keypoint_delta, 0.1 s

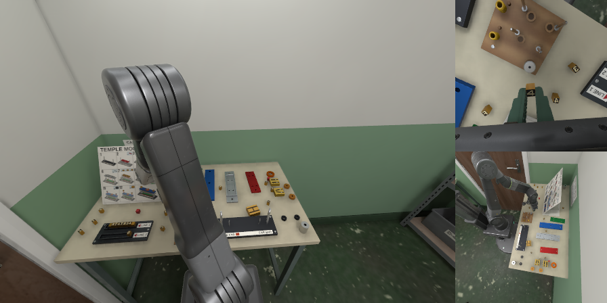R -221 592 457, 1 100 0, -80 1 -60, 12. Base. Camera 678, 0 56 83, 100 0 0

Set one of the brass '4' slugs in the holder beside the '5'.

R452499477486501497512501504 B500500500
